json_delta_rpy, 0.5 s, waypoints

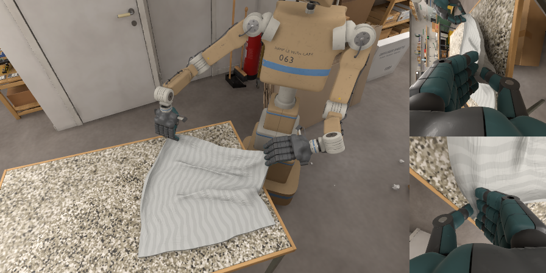R 483 -558 77, 5 1 -100, 99 -10 5, 0, tips 0 -21 180, 43 4 184, 14 5 184, -14 5 184, -43 4 184. L 521 -16 165, 17 -87 -47, -39 38 -84, 0, tips 0 16 181, 43 -8 184, 14 -8 184, -14 -9 184, -43 -8 184. Camera 1260 -39 1049, -63 -25 -74, -35 94 -3

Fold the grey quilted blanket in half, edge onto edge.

{"right": {"position": {"x": -6.7, "y": 3.0, "z": 117.7}, "rotation": {"roll": 0.6, "pitch": 0.8, "yaw": -5.4}, "thumb": {"thumb_x": 0.0, "thumb_y": 9.5, "thumb_z": -3.4}, "index": {"index_x": 0.0, "index_y": -4.2, "index_z": -1.7}, "middle": {"middle_x": 0.0, "middle_y": -4.2, "middle_z": -1.7}, "ring": {"ring_x": 0.0, "ring_y": -4.2, "ring_z": -1.7}, "little": {"little_x": 0.0, "little_y": -4.1, "little_z": -1.7}}, "left": {"position": {"x": -5.0, "y": 7.0, "z": 98.5}, "rotation": {"roll": -5.9, "pitch": 8.1, "yaw": -0.5}, "thumb": {"thumb_x": 0.0, "thumb_y": -12.9, "thumb_z": -5.4}, "index": {"index_x": 0.0, "index_y": 5.4, "index_z": -2.3}, "middle": {"middle_x": 0.0, "middle_y": 5.4, "middle_z": -2.3}, "ring": {"ring_x": 0.0, "ring_y": 5.4, "ring_z": -2.3}, "little": {"little_x": 0.0, "little_y": 5.4, "little_z": -2.3}}}
